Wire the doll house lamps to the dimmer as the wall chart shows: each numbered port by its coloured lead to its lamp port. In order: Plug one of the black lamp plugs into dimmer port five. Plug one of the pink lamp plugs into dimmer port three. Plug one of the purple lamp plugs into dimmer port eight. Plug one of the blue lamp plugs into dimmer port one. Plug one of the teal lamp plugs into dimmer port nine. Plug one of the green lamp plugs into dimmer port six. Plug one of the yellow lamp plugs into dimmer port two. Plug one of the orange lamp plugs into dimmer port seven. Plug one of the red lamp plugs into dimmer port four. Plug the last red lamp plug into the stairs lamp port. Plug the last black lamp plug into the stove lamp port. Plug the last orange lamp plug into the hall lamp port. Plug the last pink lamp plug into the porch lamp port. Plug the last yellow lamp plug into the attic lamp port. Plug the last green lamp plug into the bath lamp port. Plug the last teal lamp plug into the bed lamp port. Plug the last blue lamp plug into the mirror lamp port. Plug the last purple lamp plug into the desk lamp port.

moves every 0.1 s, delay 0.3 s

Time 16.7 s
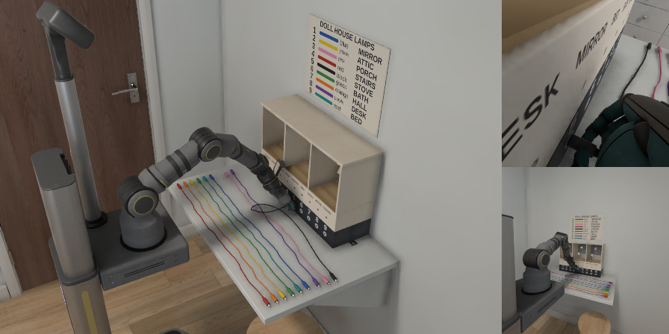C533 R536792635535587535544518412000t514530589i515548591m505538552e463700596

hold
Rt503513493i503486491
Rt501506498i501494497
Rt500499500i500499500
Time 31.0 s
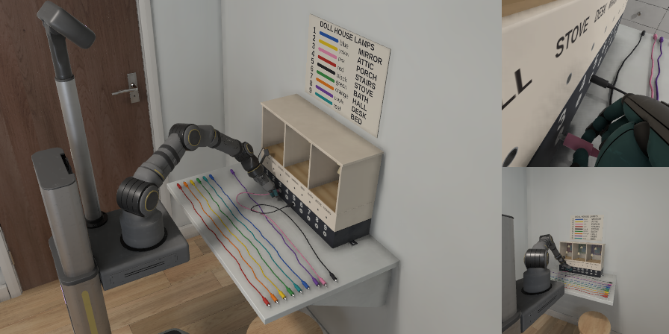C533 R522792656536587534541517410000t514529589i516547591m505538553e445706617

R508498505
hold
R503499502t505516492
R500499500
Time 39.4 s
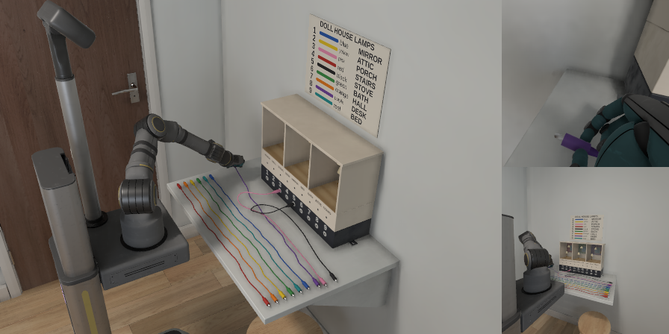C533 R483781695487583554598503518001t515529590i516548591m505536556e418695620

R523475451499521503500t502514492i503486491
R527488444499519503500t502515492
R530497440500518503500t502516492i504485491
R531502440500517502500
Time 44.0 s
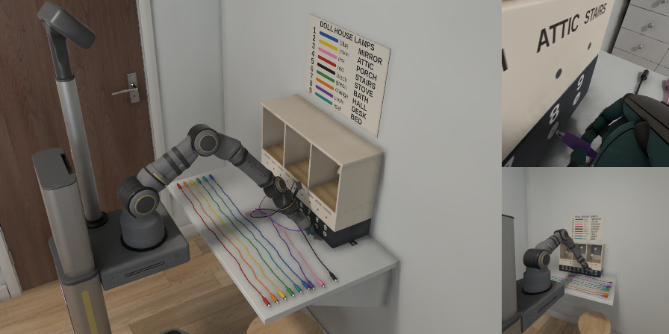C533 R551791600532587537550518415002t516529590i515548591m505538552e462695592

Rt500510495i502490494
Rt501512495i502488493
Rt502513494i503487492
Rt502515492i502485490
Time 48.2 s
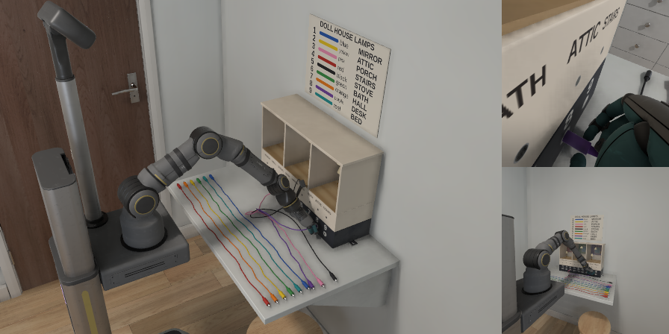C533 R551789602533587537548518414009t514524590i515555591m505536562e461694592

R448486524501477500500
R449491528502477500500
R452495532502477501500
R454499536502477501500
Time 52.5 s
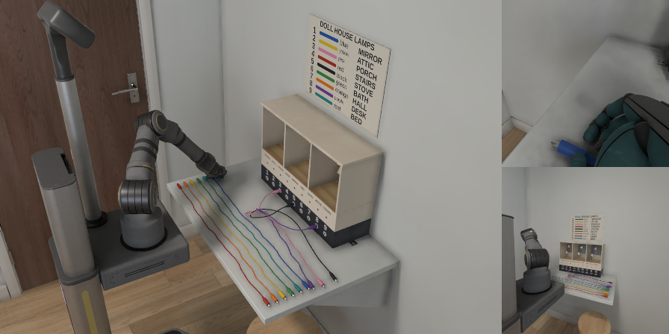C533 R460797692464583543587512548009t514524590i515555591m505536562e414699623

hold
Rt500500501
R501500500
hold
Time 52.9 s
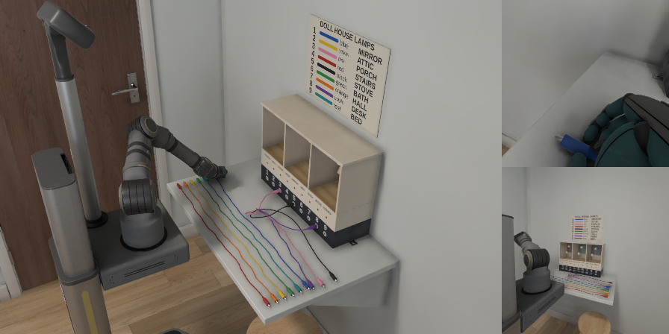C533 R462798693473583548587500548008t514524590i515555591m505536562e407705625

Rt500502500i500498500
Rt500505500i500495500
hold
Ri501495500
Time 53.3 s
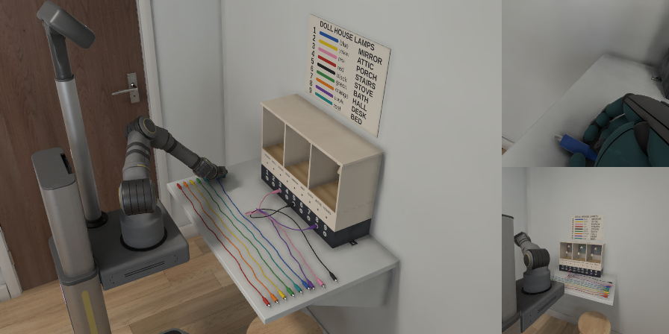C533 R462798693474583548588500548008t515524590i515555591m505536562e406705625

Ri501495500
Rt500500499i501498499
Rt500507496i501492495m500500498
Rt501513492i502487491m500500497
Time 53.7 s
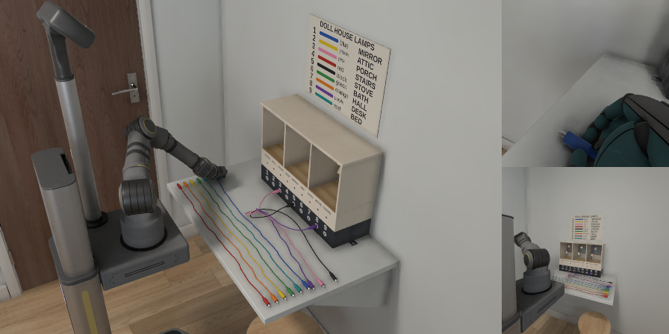C533 R462798693474583548588500548002t515528591i515550592m505536562e406705625

R501497499500501500500t501510494i502490494
R502485499500503501500t501511495i502490495m500500497
R502471499500506501500t501506498i500493497m500500497
R504459497499512501500
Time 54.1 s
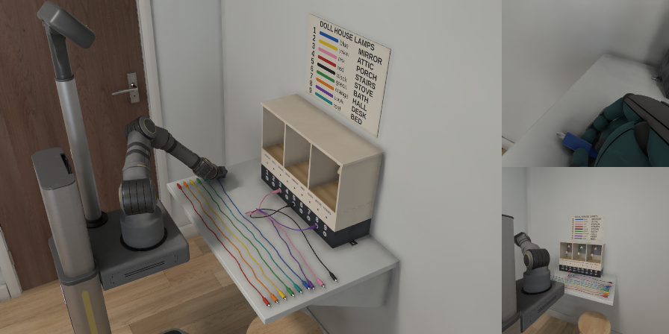C533 R462798693474584548588500548001t515529589i517548591m505536560e406705625

R506453496499518502500m500500497
R507451496499521502500t502507497
R508452496499523503500t502509496i501491495m500500497
R510457494498523503500t502511495i502489494
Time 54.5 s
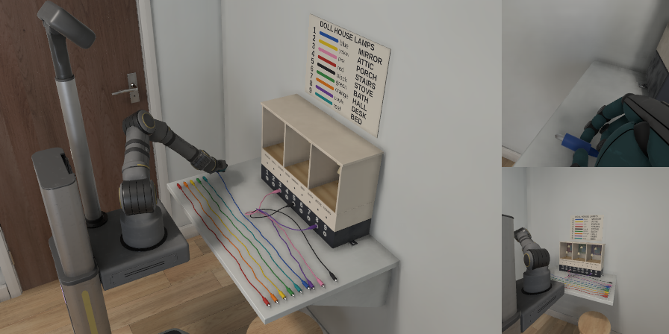C533 R463786693479583551593501537001t514529589i516548591m505536557e406694620

R511464492498524503500t502512494i502488493m500501498
R513474490499523502500t502514493i503487492
R515482488500523502500t502515491i503486490e498494494
R517489485500523503500e500498498
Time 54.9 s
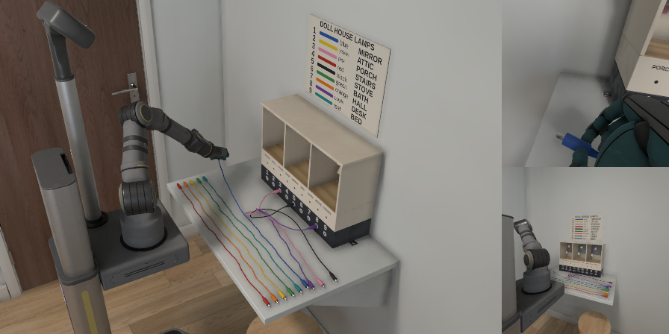C533 R467769691492584554600505506001t515529589i516548591m505537553e407684612

R520494484500524503500t503515492i503486491e501501501
R520499483500524503500t502510496i502489495m500501499
R521503482500523502500t502507498i501492497
R521504481500523502500
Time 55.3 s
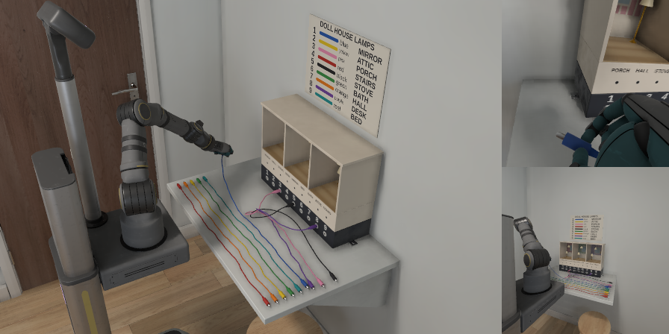C533 R473766686503584555598508481000t515529589i516548591m505537553e406682611

R521504481500523503500t501508497
R521504482500523503500i502492495
R521505482500523503500
R523508483500523503500
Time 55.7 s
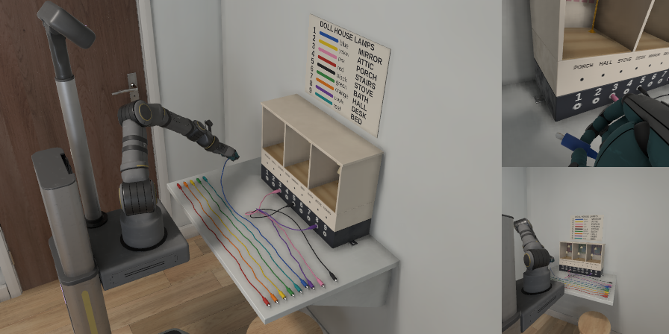C533 R481767679517584552587512451001t515529590i515548592m505538552e407685613

R524512485500523503500
R528521490501522502500
R530529495501521502500
R531535500501517502500t502510495i501490494
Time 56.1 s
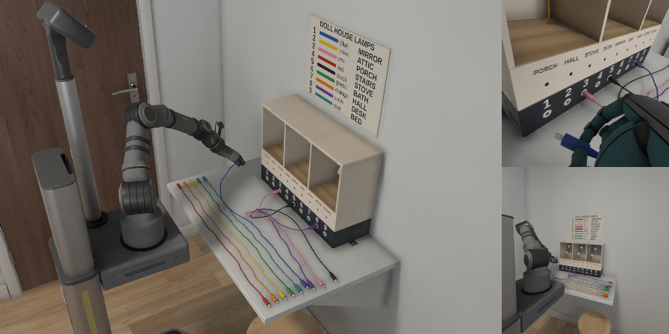C533 R488770674527585546572514432001t515529590i517548592m505538552e411689617

R529538504501514501500t502511494i501489492
R527537505501510501500t502513493i501487491
R524533506501508501500t503515492i501486490
R519523506501505501500t503516491i502484489
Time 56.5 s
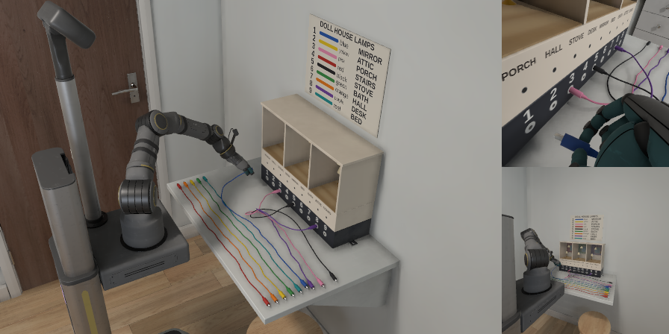C533 R499781673535585540554516418001t515529590i518548592m505538552e420702624

R514513505501503500500t503517490
R508505503t502515492i503486490
Rt502510495i502490494
Rt501507497i501493496
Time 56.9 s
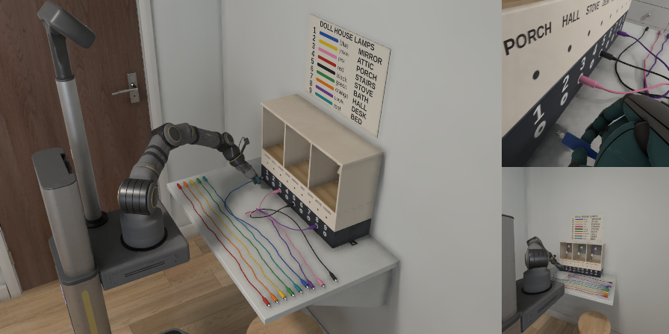C533 R506790676537585537547517414001t516529590i515547592m505538552e428714626

Ri501492495
hold
hold
R504500502499498502500
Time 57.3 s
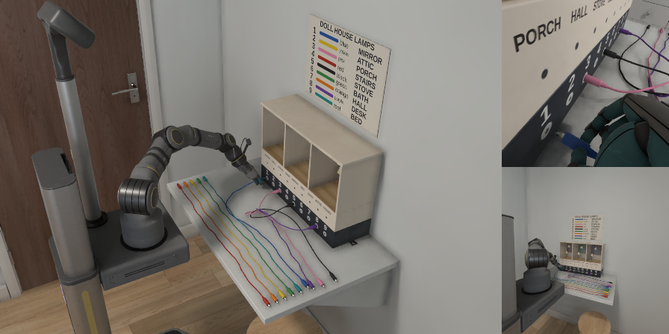C533 R507791676538585538547518414001t516529590i515548592m505538552e428715626

R508500504498496503500
R510501505
R509500504
R506500502
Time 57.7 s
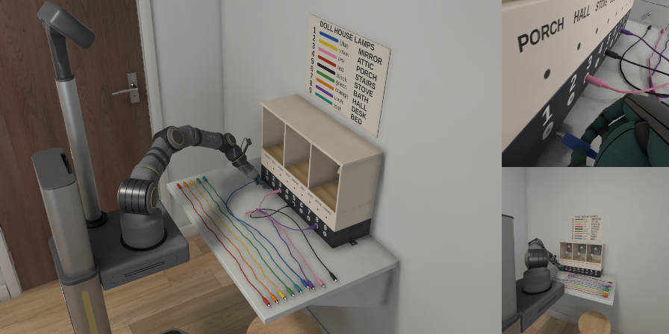C533 R508791677535586537549517415001t516529590i515548592m505538552e430716626

R504499501t501508497i502491495
Rt502510496i502490494
Rt502512494i502488492
Rt503513493i503487491
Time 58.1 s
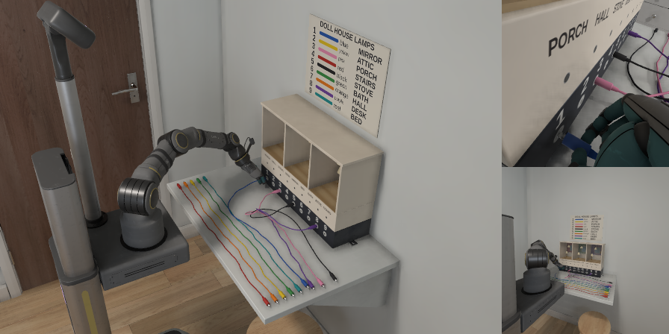C533 R510791678534586537550517415001t515529590i515548592m505538552e433718625

Rt503516492i504484489
R504498502t503516492i503483488
R505499503
R507499504
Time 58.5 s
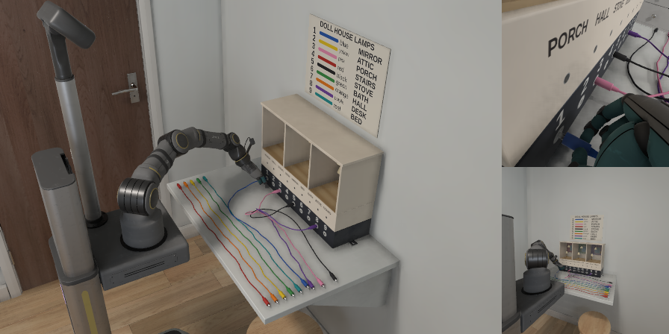C533 R510791678534586537549517415001t515529590i515548592m505538552e433718625

R508499504
R509499504501500500500
R509498504
R507499504
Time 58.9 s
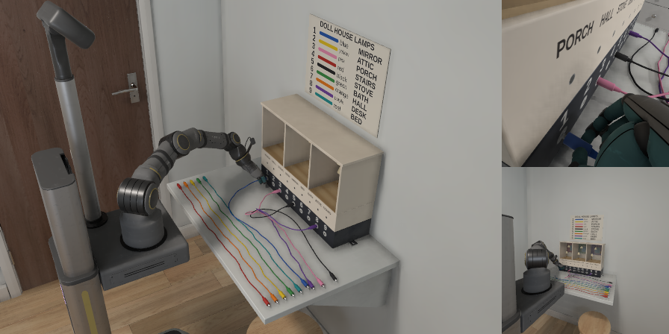C533 R511791678534586537549517415001t515530590i515548592m505538552e434720625

hold
R502499501
R499499499t503516491i504483489
R498499499
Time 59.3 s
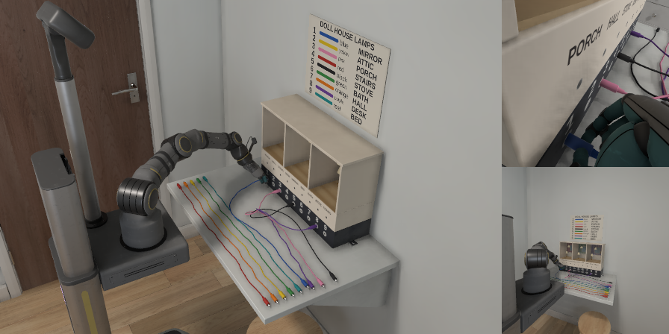C533 R512791679534586537549518415001t514530590i515548592m505538552e436721625

hold
hold
hold
Rt501512493i503487492
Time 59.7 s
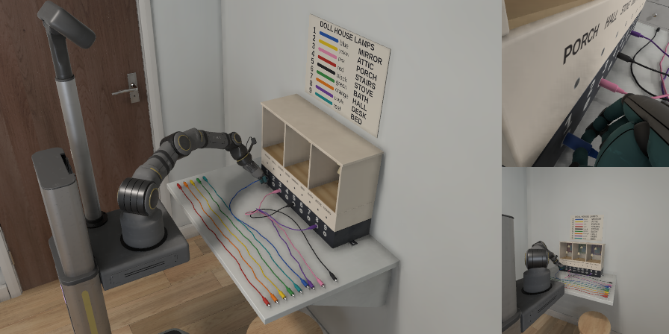C533 R511791679534586538549518415001t515530590i515548592m505538552e434720625

Rt500504498i501495498
Rt500499500i500501500
Rt500498500
Rt500498500i500501500
Rt500497500i500501499
Rt500495500i500505499m500499502
Rt500497500m500499505
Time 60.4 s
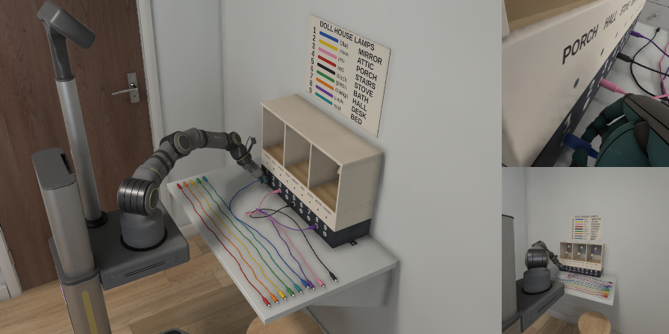C533 R511791679534586538549518415003t515528590i515550592m505538552e434719625

Ri499504499m500498506
Ri500501500m500499506
Rm500500505
Rm500500504
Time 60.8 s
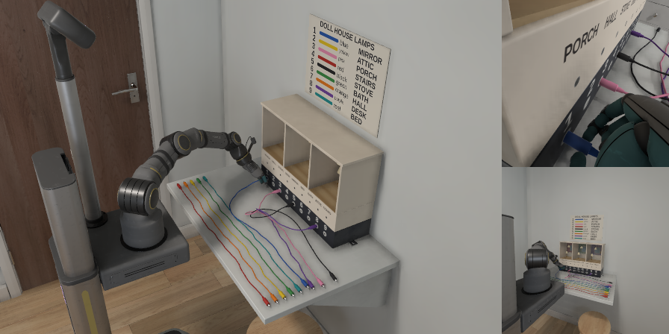C533 R511791679534586538549518415009t515525590i515555592m505537555e434720625

Ri500499500
hold
Rt500500501
hold
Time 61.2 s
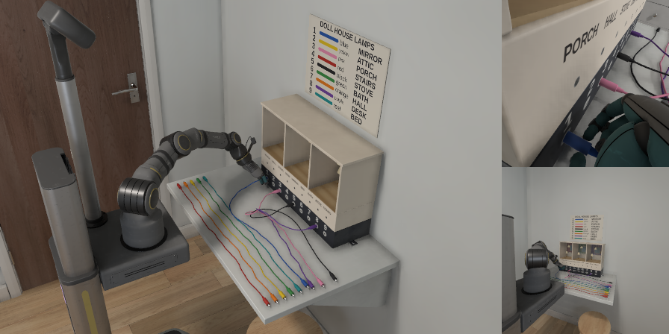C533 R511791679534586538549518415009t515524590i515555592m505536562e434720625

R499497498
R494488496500499500500
R487477494500496500500
R477473492500490500500
R469476490501483500500
R465483490501479500500
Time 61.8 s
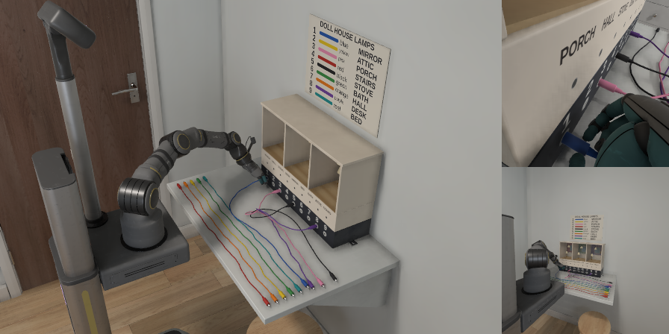C533 R510789678534586538550518415008t515524591i515554591m505536562e431715625

R465488492501478500500
R467492493501478500500
R469494495501478500500
R470497496501477500500
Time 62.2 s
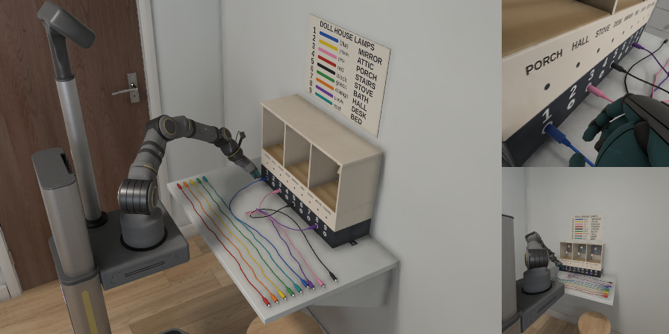C533 R499781676526585545566519427008t515524591i515554591m505536562e420698622

R472499498501477500500
R473501499501477501500
R474502500501478501500
R474502500501478500500
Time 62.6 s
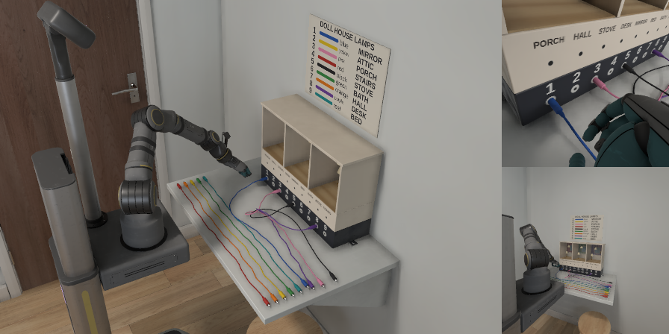C533 R488779675513585552584519448008t515524591i515554591m505536562e413689617

R474502500502477500500
R474502500502477500500
R474502500502477501500
R474502500501478501500
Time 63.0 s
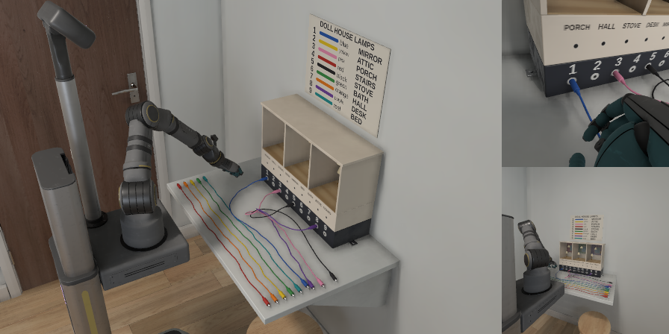C533 R477780675498584554594519473008t515524591i515554591m505536562e411684613

R475503500501477500500
R476504502501477500500
R477506504502477500500e509498498
R480511507502477500500e511503503
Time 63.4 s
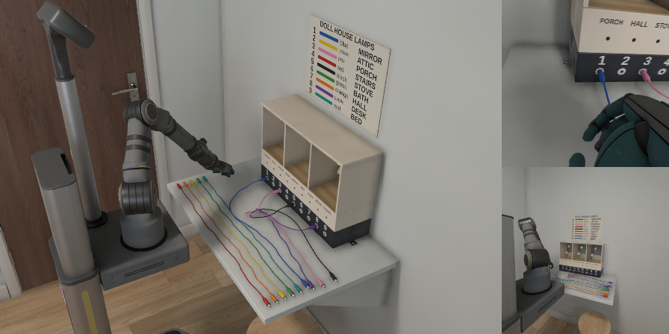C533 R466781675481583552598520504008t515524591i515554591m505536562e413681610

R482515509501478501500e512508508
R486518511501480501500e514512511
R490517511501483501500
R495512507501489500500
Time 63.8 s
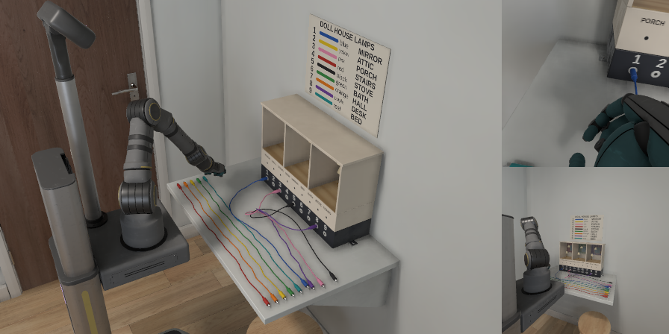C533 R459784677469582547594519528008t515524591i515554591m505536562e416681610

hold
R500501500
hold
hold
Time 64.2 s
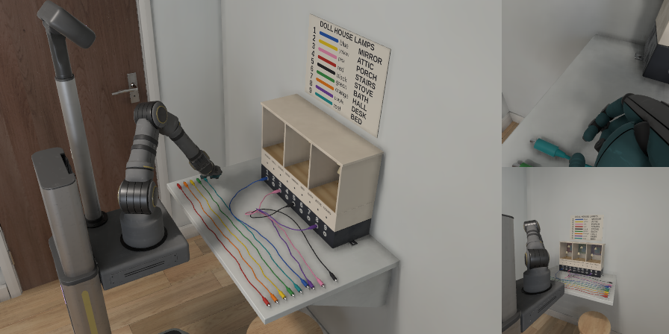C533 R455790681460582541587519546008t515524591i515554591m505536562e419685613

R496504508
R492508517
R490513520
R492515517
R498514512501499499500
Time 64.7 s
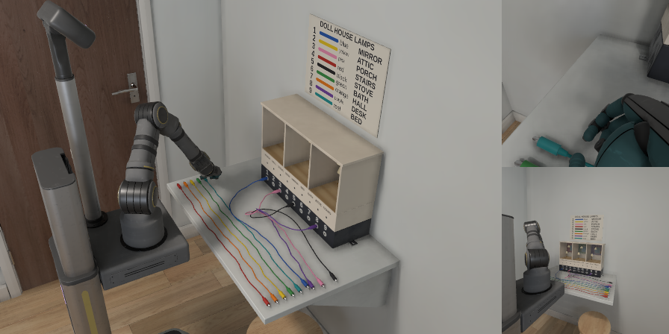C533 R454790682460582541587519546008t515524591i515554591m505536562e419686615

R504511508502499498500
R508508505504500494500
R508505503506500490500
R506503502506500488500
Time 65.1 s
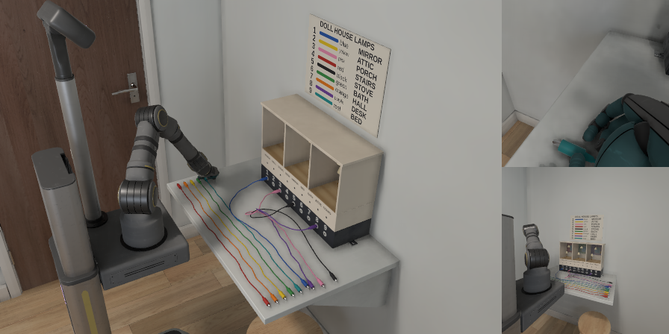C533 R452796688461582541587518546008t515524591i515554591m505536562e418692619

R506502502506500489500e466522509
R504502502504501492500e476517506
Re486510503
R501500500
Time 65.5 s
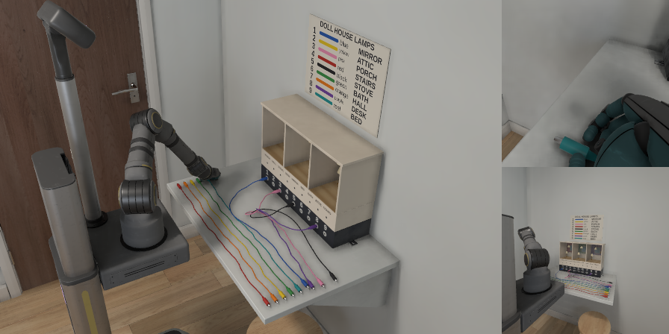C533 R455798689469583546588506547008t515524591i515554591m505536562e409698622

Rt499500500
hold
hold
Rt499502500i500498500
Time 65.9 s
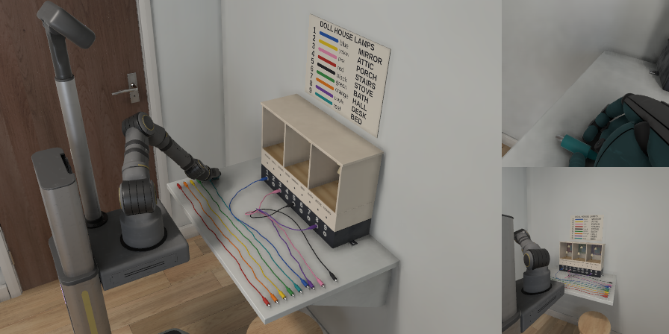C533 R456798690474584548588500547008t515524591i515554591m505536562e405700623

Rt499504500i500495500
Rt500504500
Ri501495500
Rt500502500i501495500
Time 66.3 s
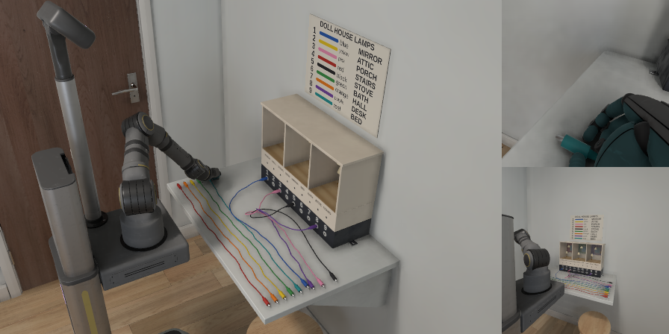C533 R456798690474584548588500547007t515525591i515553591m505536562e405700623

Rt500500499i501497499
Rt500507496i501492495m500500498
Rt501513492i502488491m500500497
R501498499t501509495i502492495
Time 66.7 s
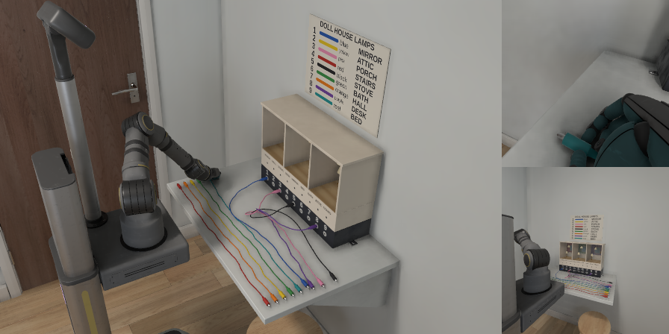C533 R456798690474584548588500547003t515527591i516549592m505536562e405700623

R503486498501502500500t501507497i501494497m500500497
R505473496500505501500t501507498m500500497
R509460491500511501500i500493497
R513454486499517502500m500500497
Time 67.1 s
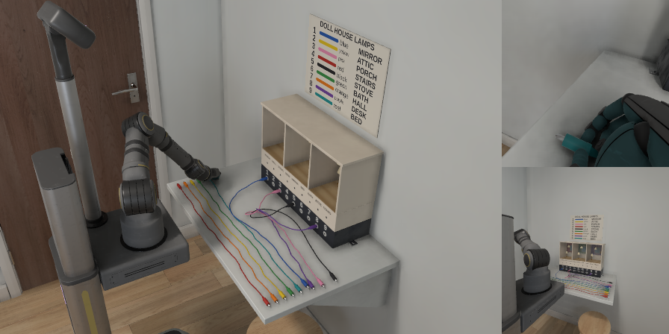C533 R456798690474584548589500547001t515528589i517548591m505536559e405699622

R516451483499521502500
R518451482498522503500t501509496i501491495m500500498
R521454479498523503500t501510495i501490494m500501498
R524459474498523503500t502512494i502488493
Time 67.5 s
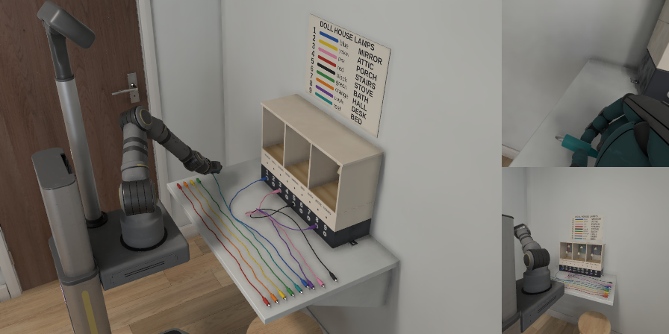C533 R459784687481583552594501533001t515529590i516548591m505536556e404687615

R529470465499522502500t502514493i503487492
R534480457499520502500t503515492i503486491m500501499
R538491451500518502500t503516491i503485490
R539497448500517502500
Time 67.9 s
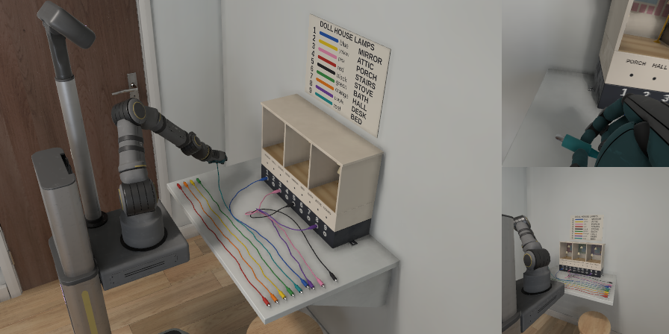C533 R468767677494584554600505503001t515529590i516547591m505537553e402678606

R539502448500516502500t502514492i503487491
R539503448500515502500t501510495i502491494m500500499
R539503448500515502500t501506497i501493496
R539502447500515502500
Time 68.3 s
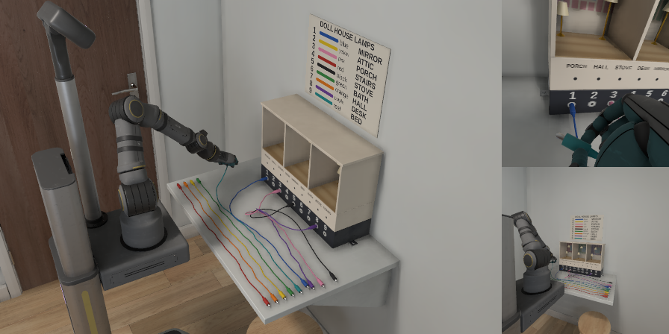C533 R481765660503584555598508482001t515529590i515547591m505538553e404675602

R539503447500515502500
R539503448500515502500t501507497m500500501
R539503448500515502500
R539502448500515501500
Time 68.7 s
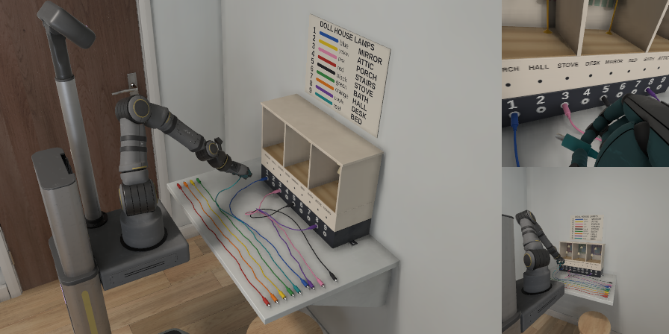C533 R493766644510584554594510467002t515528590i515547591m505538552e412673600

R539502448500515501500
R539503448500515502500
R539503448500515502500
R539503448500515502500
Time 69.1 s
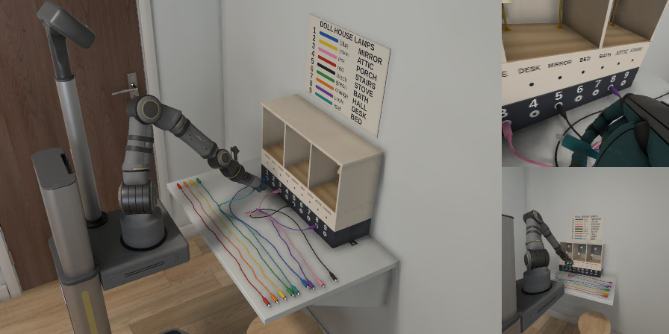C533 R507767626518584552586512451002t515528590i515547591m505538553e421672598

R539503448500515502500
R539504449500515502500
R540509455500515501500
R540515462500515501500
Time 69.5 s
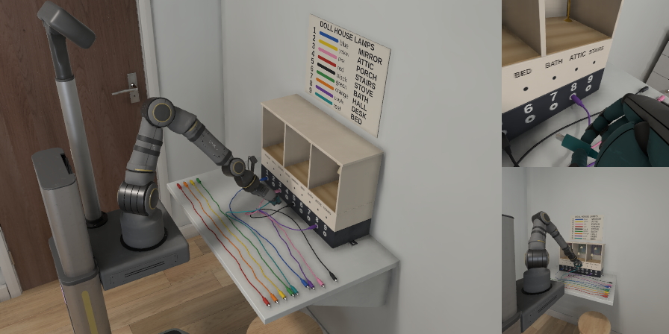C533 R521768607525584548575514436002t515528590i515547591m505538553e433673594

R539524473500513501500t501509496i502492495
R537530482500512501500t501510495i502490494e538530505
R534534489501510501500t502512494i503489493e536534507
R532535494501510500500t502514493i502487491e532536507
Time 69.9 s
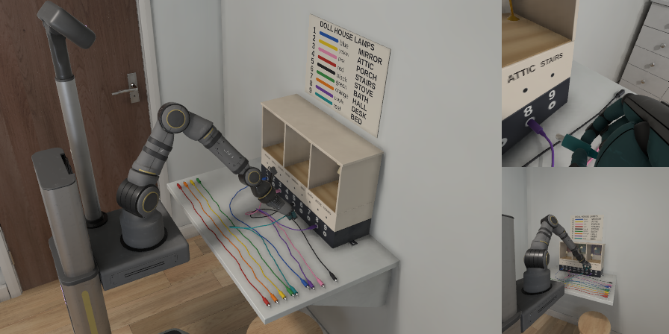C533 R535772592531585543562516423002t515528590i515547591m505538553e445679593

R530533497501509500500t502515492i502486490e528537507
R527529499500507500500t502516492i503485490e524535506
R521520501500505500500
R515511502
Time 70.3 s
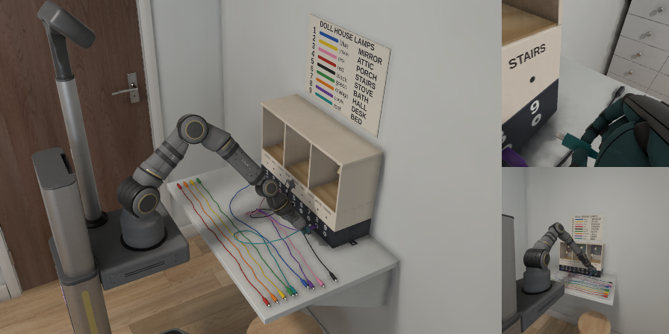C533 R547784588535585539552517416001t515529590i515547591m505538553e457691595

R509504503
R504501501t502511494i502488492
Rt501507497i501492495m500500499
Rt501506498i501493496
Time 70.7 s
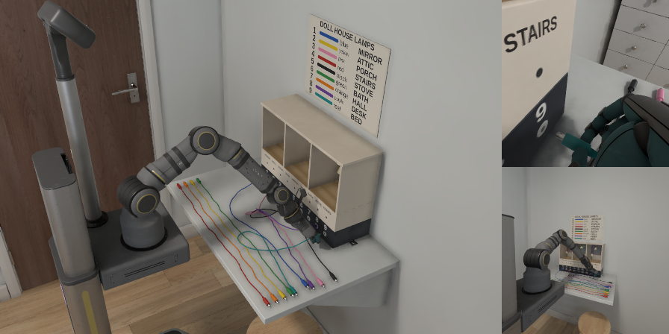C533 R554791588537585537547517413001t515529590i516547592m505538553e462698596

hold
Rt501506497
hold
R500500500
